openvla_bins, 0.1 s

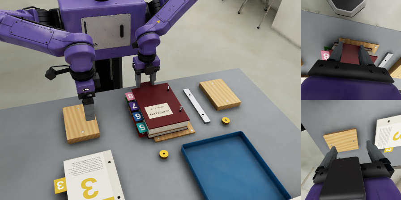R -202 18 832, -6 73 68, 32 66 -68, 94. L -22 -67 1050, -6 73 68, 94 -18 28, 49. Base. Camera 726, 6 -73 -68

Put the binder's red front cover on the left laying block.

128 128 128 128 128 128 255 128 124 124 128 128 128 106 128 128 128
